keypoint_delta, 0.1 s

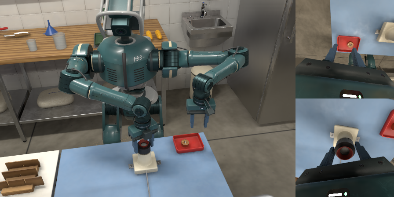R -43 807 793, 0 100 0, 86 1 50, 64. L 193 749 860, 0 100 1, -100 0 1, 45. Base. Camera 919, -2 58 82, 100 3 0

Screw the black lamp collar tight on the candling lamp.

R500500500531500470468501531 L500500500
